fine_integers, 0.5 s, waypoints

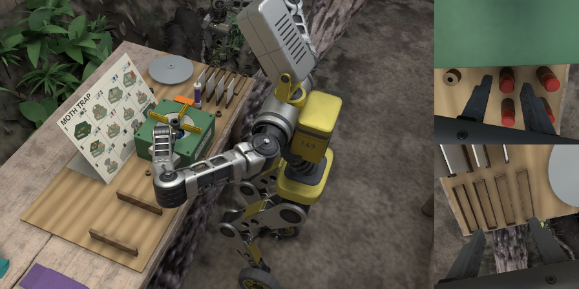R 446 -364 217, 0 0 -100, 100 1 0, 55. L 381 234 62, 0 0 -100, -97 25 0, 36. Base. Camera -113 1003 1289, 24 -60 -76, -92 -40 3
44581,-36365,21708,22084,22321,25,5541,38077,23384,6238,19175,-24838,2,3643,0,0,0

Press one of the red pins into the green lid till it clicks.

44576,-36367,21717,22084,22322,27,5541,38076,23386,5339,19174,-24844,25,43,-2,-2,-4
